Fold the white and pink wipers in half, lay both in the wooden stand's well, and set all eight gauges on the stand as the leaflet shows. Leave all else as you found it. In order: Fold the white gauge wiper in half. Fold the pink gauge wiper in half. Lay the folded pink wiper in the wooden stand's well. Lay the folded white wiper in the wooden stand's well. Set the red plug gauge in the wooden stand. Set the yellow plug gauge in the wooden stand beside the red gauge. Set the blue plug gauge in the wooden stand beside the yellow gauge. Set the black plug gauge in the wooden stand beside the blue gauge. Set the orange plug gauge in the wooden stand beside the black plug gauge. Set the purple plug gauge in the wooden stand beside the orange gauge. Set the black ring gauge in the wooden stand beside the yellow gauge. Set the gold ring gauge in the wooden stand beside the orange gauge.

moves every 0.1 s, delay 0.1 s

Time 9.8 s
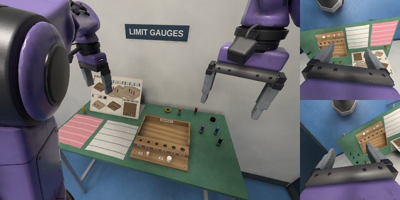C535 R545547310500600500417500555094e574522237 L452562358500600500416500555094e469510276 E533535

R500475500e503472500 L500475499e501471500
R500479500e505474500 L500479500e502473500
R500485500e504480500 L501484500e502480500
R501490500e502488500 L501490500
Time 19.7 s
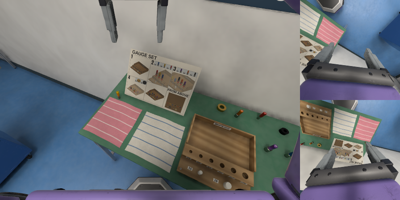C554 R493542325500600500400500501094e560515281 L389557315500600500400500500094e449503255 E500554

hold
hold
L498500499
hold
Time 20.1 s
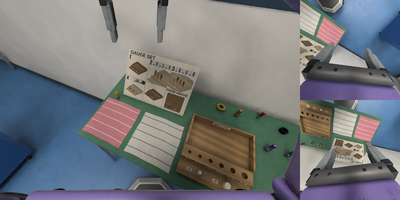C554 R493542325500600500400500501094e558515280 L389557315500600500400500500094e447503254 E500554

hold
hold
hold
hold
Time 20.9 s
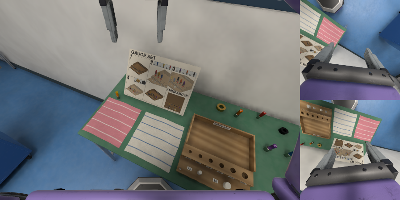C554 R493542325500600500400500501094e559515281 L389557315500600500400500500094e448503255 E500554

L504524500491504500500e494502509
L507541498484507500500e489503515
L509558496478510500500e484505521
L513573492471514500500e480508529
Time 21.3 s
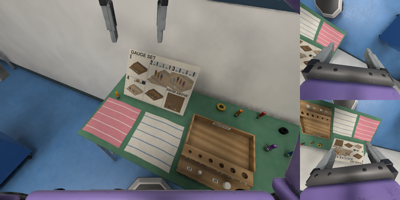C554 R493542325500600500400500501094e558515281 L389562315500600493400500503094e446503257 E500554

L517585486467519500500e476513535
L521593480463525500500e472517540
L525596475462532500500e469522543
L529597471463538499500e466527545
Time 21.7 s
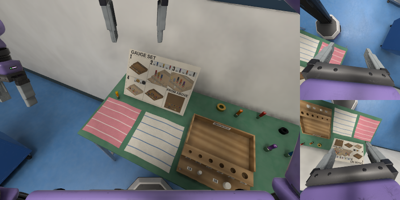C554 R493542325500600500400500501094e559515280 L395591310494590456403505524094e440507267 E500554

L534595468467544496500e464532544
L539592469472549493500e462537542
L546587472479552488500e461542539
L554581477486553483500e460545535
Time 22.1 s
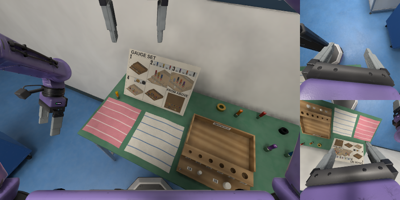C554 R493542325500600500400500501094e559515280 L405621300470569434424524560094e429516281 E500554

L563574482494552477500e460548530
L573565487501550472500e460549524
L581555493507545468500e461549518
L586542498512540466500e462548513
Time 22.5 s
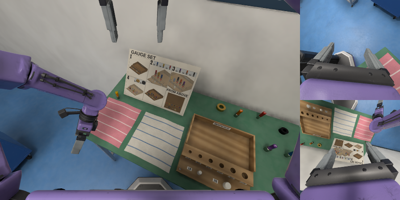C554 R493542325500600500400500501094e558515280 L424644295453573450475543587094e417531292 E500554

L587529503515533465500e464545508
L584515506517527465500e465541502
L578504509518521467500e469537499
L569495511518516470500e473532496
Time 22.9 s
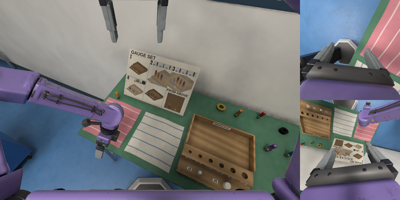C554 R493542325500600500400500501094e558515280 L451653295470593477522530593094e407545296 E500554

L557490511516512475500e478527496
L545489510513509480500e482521496
L532490508510506485500e486516496
L519493506e491510497
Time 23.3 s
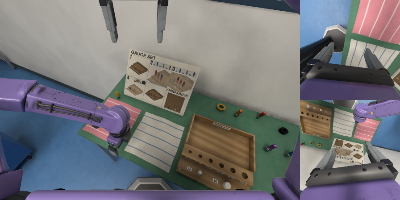C554 R493542325500600500400500501094e559515281 L469651298494600496540506591094e400554296 E500554

L509496503503501495500e493505497
hold
hold
hold
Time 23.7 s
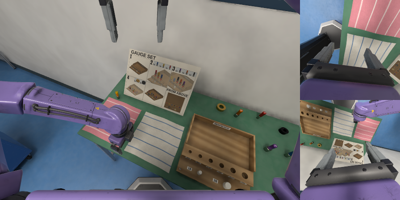C554 R493542325500600500400500501094e558515280 L472649299500600500542500591094e398557295 E500554

R501506498500503500460 L500505500501500500460
R503513495500506500460 L500512500501500500460
R506526490500512500460 L500524500501500500460
R509538485500517500480 L500534500500500500480
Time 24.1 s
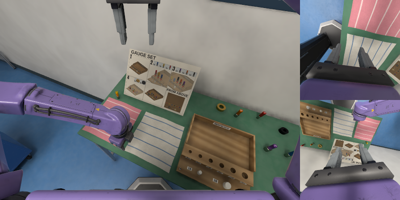C554 R493544324500600500400500504041e560515281 L473651299500600500542500591052e398557295 E500554

R511547482500521500500 L500542500e510525511
R512553480500524500500 L500543500500501500500e509528510
R512555478500525500500 L500536500e508523508
R511556478500526500500 L499526499501502500500e505517505
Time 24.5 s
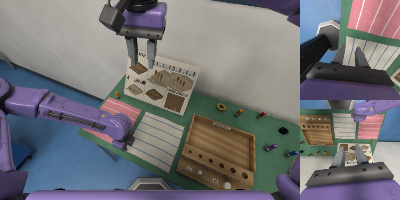C554 R496558319500600500403500526034e570518284 L472663299500600500542500591034e400564298 E500554

R511555478500526500500 L500515499e503510503
R511555478499526501500
R512556478499526501500 L500503500500500500500
R512556478499526501500
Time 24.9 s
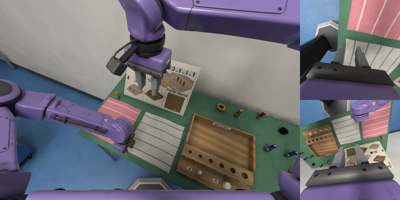C554 R500576312500600500414500551034e579524287 L472669299500600501543499590034e402568300 E500554

R512556478500526500500
R512556478500526500500
R512556477500526500500
R512556478500526500500
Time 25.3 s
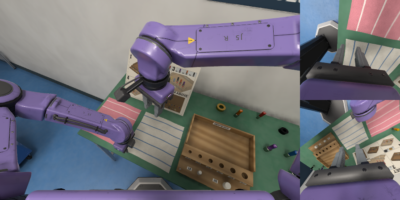C554 R503591306500600500429500571034e585530290 L472669299500600500543500590034e402568299 E500554

R512556478500525500500
R512556478500525500500
R512556478500525500500
R512555478500526500500
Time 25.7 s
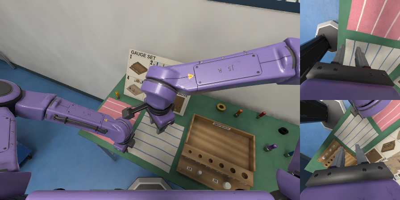C554 R507611299500600500454500589034e588536293 L472669299500600500543500590034e402568299 E500554

R511555478500526500500
R511556479500526501500
R511556479500526501500
R511556479500526501500
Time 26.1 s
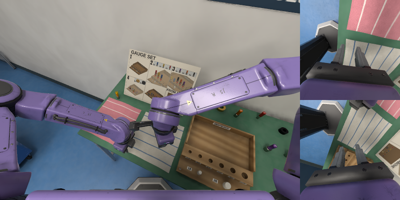C554 R510626293501600500477500597034e588542297 L472669299500600501543500590034e402568299 E500554

R511555479500526500500
R511555479500526500500
R511555479500526500500
R512556478500525500500
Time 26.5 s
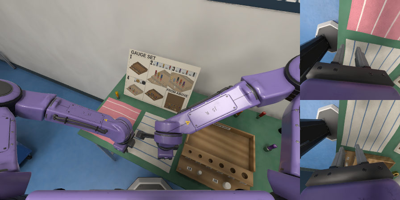C554 R514646286500600500508500600034e587551301 L472669299500600501543500590034e402568299 E500554

R512554478500525501500
R512551479500523501500
R510541482500519500500
R507530487500514500500
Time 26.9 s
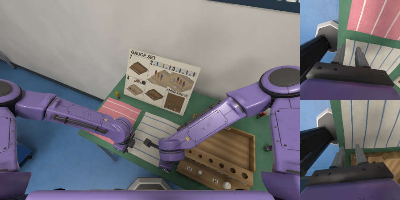C554 R517661280500600500531500595034e585563305 L472669299500600501543500590034e402568299 E500554

R504517492
R502508497
R501503499500502500500
hold
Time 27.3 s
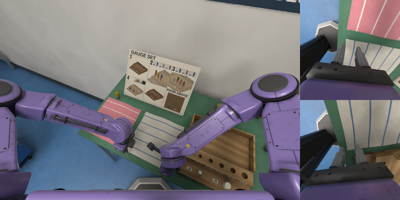C554 R519669277500600500542500591034e584569305 L472669299500600501543500590034e402568299 E500554

hold
hold
R500506500 L500506499
R500512500 L501512499499500500500
R500520500 L502520498
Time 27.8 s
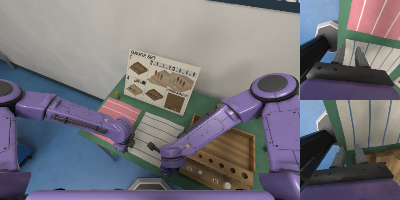C554 R519670277500600500543500590034e584570305 L472670299500600501543499590034e402569300 E500554

R500523500 L502523499
R500521500 L501522499
R500516500 L500517499
R500509499 Le500509500
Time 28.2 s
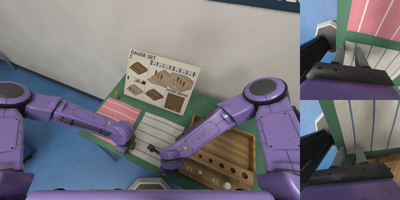C554 R519676277500600500543500590034e582574306 L473676299500600499543501590034e404572301 E500554

R500505499
L500502499
hold
hold
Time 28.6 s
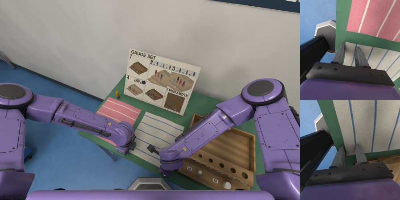C554 R519677277500600500543500590034e582575306 L473677299500600500543500590035e404574301 E500554

R500502500500500500466 L500502500500500500490
L500502500499500500490
L500502500499500500490
hold
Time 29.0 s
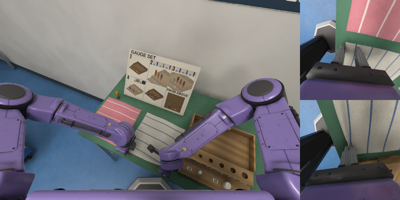C554 R519677277501600501543499590002e582575306 L473677299500600500543500590034e404574301 E500554

hold
L499502498499500500490
L499502498499500500490
L499502497499500500492
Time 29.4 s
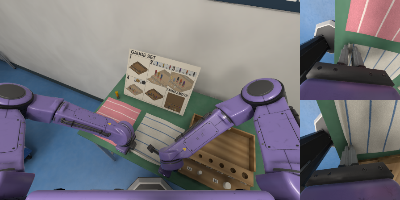C554 R519677277501600501543499590002e582575306 L473677299500600500543500590016e404574301 E500554

L499502498499500501492
hold
hold
hold
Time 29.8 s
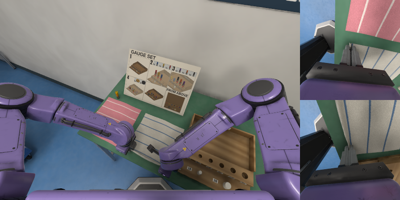C554 R519677277501600501543499590002e582575306 L473677299500600500543500590007e404574301 E500554

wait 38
R500501499
R501499501 L500499500
R503494504 L502495503
R507486512 L506486511500500500495
R511476520 L511476520
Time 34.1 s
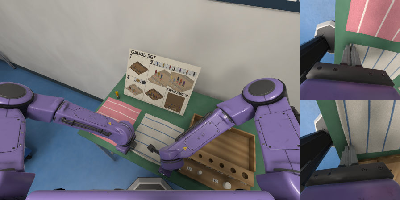C554 R520676278500600500543500590002e582575306 L473676300500600500543500590006e405573301 E500554

R516468530 L516467530e507480503
R519462538 L519462538e508480503
R523462546 L523461546e513483505
R525465551 L526465552
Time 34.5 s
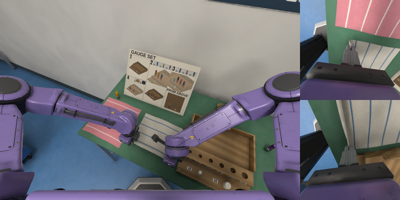C554 R524667287500600500543500590002e590566303 L478667309500600500543500590002e407568302 E500554

R528476557 L529475557
R530488560 L530488560
R530505560 L530505559e535516513
R529518557 L529518557500500499500
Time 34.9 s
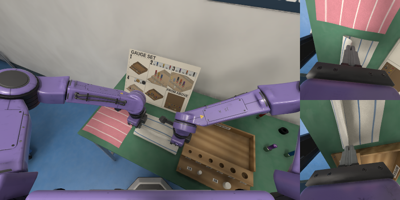C554 R533660304500600500543500590002e601558296 L487659326499600500543501590002e414565305 E500554

R526528550500500500500 L525528550
R522532544 L521532544
R518531535 L517532535
R514529527 L513530527
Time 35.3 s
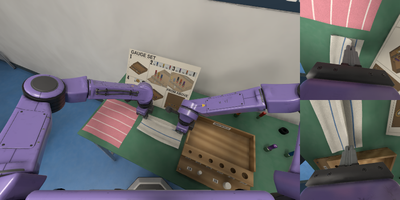C554 R541667320500600499543501590002e603561295 L495667342500600499543501590002e426573308 E500554

R510522518 L509524519
R506516511 L505517512
L502510506
hold
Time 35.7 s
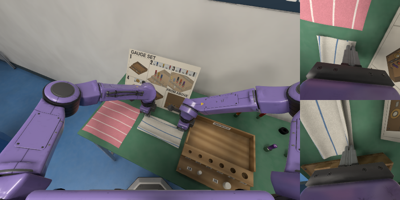C554 R544674325500600500543500590002e602566297 L497674347500600499543501590002e434580309 E500554

R500501501
hold
hold
hold
R500500500500500500515 L500501499500500500515
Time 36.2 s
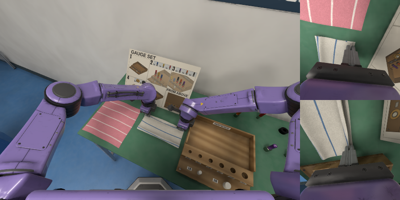C554 R544675326500600500543500590002e601566297 L498675348500600500543500590002e434581309 E500554

hold
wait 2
L500500500
R501500503 L501500503e502505500
R503499506 L503499507
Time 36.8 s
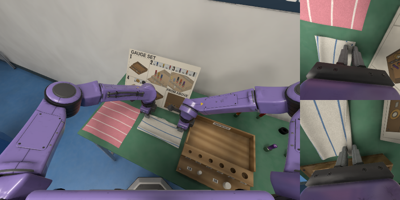C554 R544675326500600500543500590017e601566297 L498675348500600500543500590017e435581309 E500554

R506498512 L506498513
R508495516 L507495517
R507488516 L507488515
R503481511 L503481510
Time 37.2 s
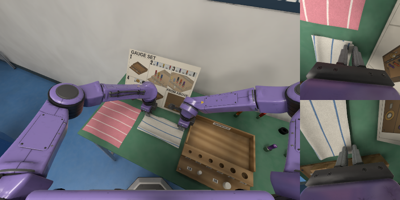C554 R545675329500600500543500590017e602566297 L499675351500600500543500590017e437583309 E500554

R490476500 L491476500
R475475490 L476476490e468481500
R456482483 L456482483e449481496
R441490480 L440490480e439483491
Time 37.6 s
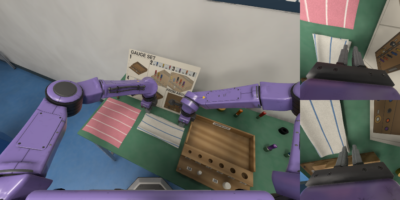C554 R544669331500600500543500590017e601563296 L498669353500600500543500590017e434579309 E500554

R431498479 L429498479e435485486
R426501479 L425502479e434488481
R425503479 L424504478e435493475
R425503478 L424504478e437495470
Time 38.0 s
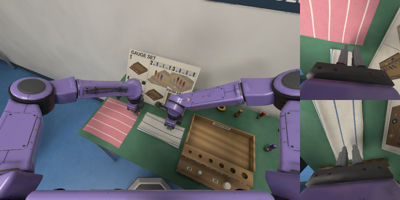C554 R525666325501600500543500590017e590563303 L479666347500600501543499590017e416574306 E500554

R424503478 L423504477e439497465
R424503478 L422504478e442499461
R423503479 L422505477
R424503479 L423505478
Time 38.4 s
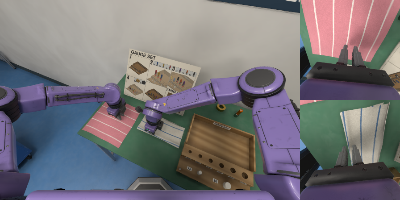C554 R502667318501600500543500590017e571567308 L455667340500600500543499590017e396572296 E500554

R424504479500499501500 L423505478
R424503479 L424504478e458503449
R426503480 L426504478e463505448
R430503480 L430503480e470505450
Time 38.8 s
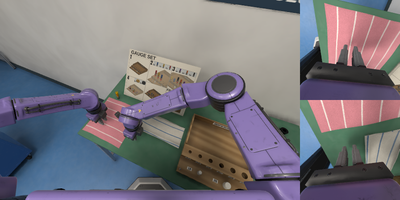C554 R481669313501600500543500590017e551572308 L434669335501600500543499590017e381572281 E500554

R443502484 L442503484e478504459
R458501488 L458502488e486503470
R476501494 L476502492
hold
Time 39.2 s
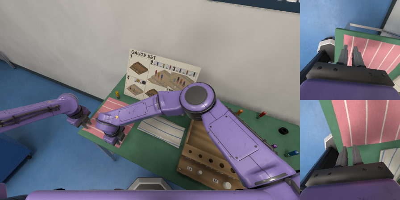C554 R459669307501600499542500591017e534577304 L412670329501600500543499590017e373573267 E500554

hold
L499500500
hold
hold
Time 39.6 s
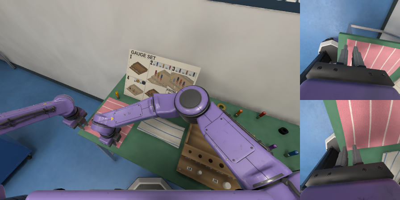C554 R456670306500600500542500591017e531578302 L409670328500600500543500590017e371574265 E500554

R500505500500500500516 L501505500500499500516
R501512500e500512499 L502510500
R501519500e500519498 L502517500500499501500
R501522500e499521497 L501520500
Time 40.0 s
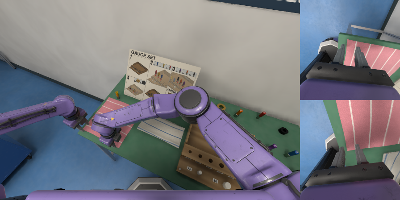C554 R456671306500600500542500591033e531579302 L409671328500600500542500591034e372574265 E500554

R501520501e499517497 L501519500
R501515500e499512498 L501515500
R500509500 L501509500
hold
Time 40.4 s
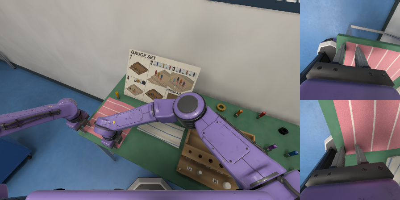C554 R456677306500600500542500591033e531585301 L409677328499600500542500591033e373575268 E500554

hold
hold
R500503500500500500466 L500503500499500499467
hold
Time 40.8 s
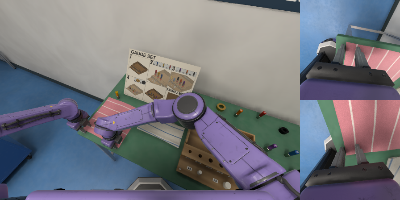C554 R456677306500600500542500591034e531585301 L409677328499600501542500591033e373575269 E500554

hold
hold
R500502498 L499502498
R501499500 L500499500
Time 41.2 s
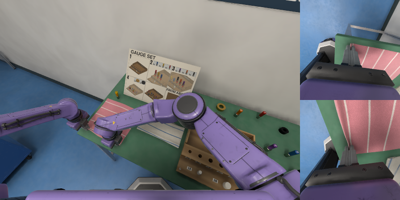C554 R456677307500600501542499591002e530585301 L409677328500600500542500591002e373575268 E500554

R502495503499500501500 L502495503
R506486511500500502500 L505486511
R510476520501500504500 L510476520
R516467531503500506500 L515466530
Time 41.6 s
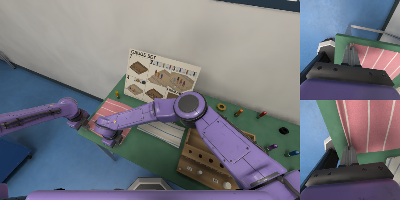C554 R457676307500600500542500591002e532584302 L410676329500600500542500591002e374575269 E500554

R520462539503500507500 L520461539
R524461547504500508500 L524461546
R527464552504500509500 L526464553
R529475557504500510500 L529475558e534494544
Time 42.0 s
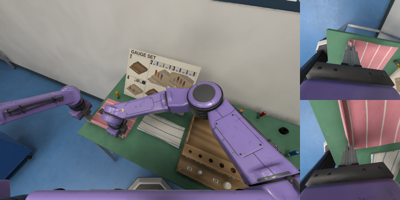C554 R461667316494600503542500591002e542577306 L414667338500600500542500591002e377571276 E500554

R531488560505500510500 L531487561e541502547
R530504560504500510500 L531504560
R529518558504500508500 L529518558
R526528552503500506500 L525528552
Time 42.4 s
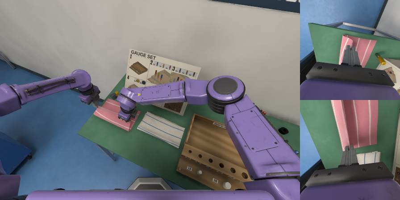C554 R471660336482598508542500591002e555575309 L424660358500600499542501591002e389571290 E500554

R523533545 L522532545
R519533536 L517532536
R515531527 L513530528
R510524518 L508524519
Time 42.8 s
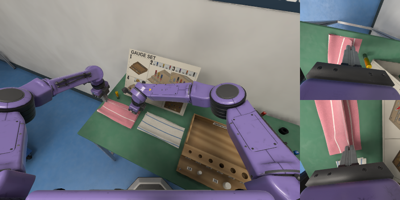C554 R478668351477597510542501591002e559583308 L432668372500600498542501591002e405579301 E500554

R507517511 L505518511
R504510506
L500505502501499501500
hold
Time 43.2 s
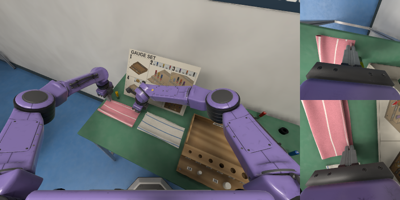C554 R481675356477597511542500591002e558587307 L434675377500600499542501591002e414585304 E500554

hold
hold
R500500500500500500515 L499502500500500500515
hold
